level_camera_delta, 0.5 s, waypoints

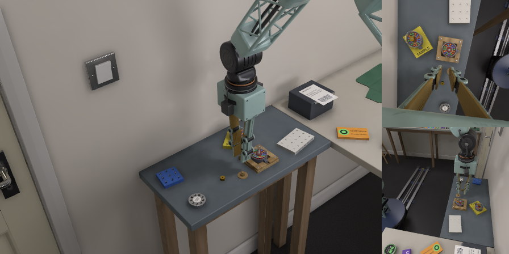R 93 916 1081, 0 100 0, 60 0 -80, 26. Camera 990, -4 60 80, 100 7 0

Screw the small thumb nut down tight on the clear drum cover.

R440529459500456500500
